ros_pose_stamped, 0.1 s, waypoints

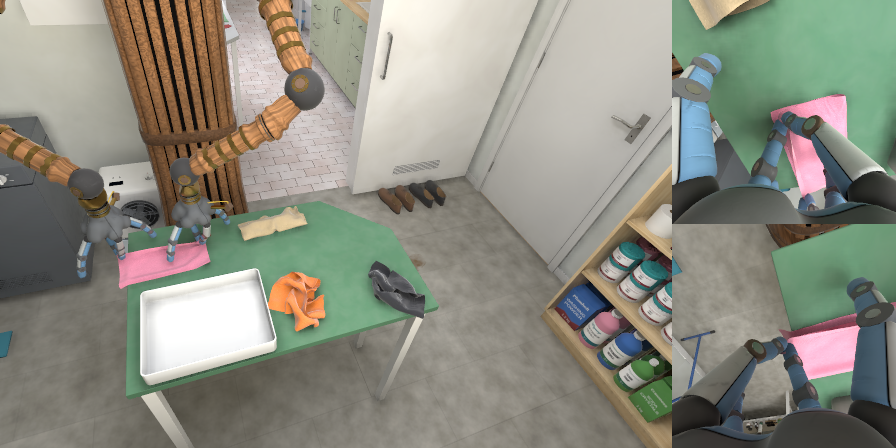R 428 -281 876, 0 0 -100, 87 50 0, 0, tips 0 -7 180, 115 0 177, 0 9 183, -115 0 177. L 427 -34 872, 0 0 -100, 85 53 0, 0, tips 0 8 181, 115 0 177, 0 -6 182, -115 0 177. Base. Camera 1378 15 1860, -64 30 -70, 34 94 9
right_pose: {position: {x: 0.4281, y: -0.2814, z: 0.8755}, orientation: {x: 0.501, y: 0.866, z: 0.002, w: 0.001}}
right_gripper: {position: 0.0000}
right_thumb: {thumb_x: 0.0000, thumb_y: -0.0066, thumb_z: 0.1799}
right_index: {index_x: 0.1154, index_y: 0.0000, index_z: 0.1770}
right_middle: {middle_x: 0.0003, middle_y: 0.0089, middle_z: 0.1833}
right_ring: {ring_x: -0.1153, ring_y: 0.0001, ring_z: 0.1770}
left_pose: {position: {x: 0.4273, y: -0.0341, z: 0.8718}, orientation: {x: 0.484, y: 0.875, z: -0.002, w: 0.002}}
left_gripper: {position: 0.0000}
left_thumb: {thumb_x: 0.0000, thumb_y: 0.0085, thumb_z: 0.1812}
left_index: {index_x: 0.1152, index_y: 0.0002, index_z: 0.1767}
left_middle: {middle_x: -0.0005, middle_y: -0.0059, middle_z: 0.1818}
left_ring: {ring_x: -0.1155, ring_y: 0.0001, ring_z: 0.1770}
base: {forward: 0.0000, left: 0.0000, turn_left: 0.000}

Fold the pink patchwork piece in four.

right_pose: {position: {x: 0.4235, y: -0.2834, z: 0.8696}, orientation: {x: 0.501, y: 0.865, z: 0.002, w: -0.001}}
right_gripper: {position: 0.0003}
right_thumb: {thumb_x: 0.0000, thumb_y: 0.0120, thumb_z: 0.1685}
right_index: {index_x: 0.1161, index_y: 0.0000, index_z: 0.1767}
right_middle: {middle_x: -0.0002, middle_y: -0.0226, middle_z: 0.1648}
right_ring: {ring_x: -0.1162, ring_y: 0.0001, ring_z: 0.1768}
left_pose: {position: {x: 0.4242, y: -0.0321, z: 0.8672}, orientation: {x: 0.481, y: 0.877, z: 0.001, w: 0.001}}
left_thumb: {thumb_x: 0.0000, thumb_y: -0.0128, thumb_z: 0.1684}
left_index: {index_x: 0.1153, index_y: 0.0002, index_z: 0.1767}
left_middle: {middle_x: -0.0001, middle_y: 0.0232, middle_z: 0.1647}
left_ring: {ring_x: -0.1159, ring_y: 0.0001, ring_z: 0.1772}
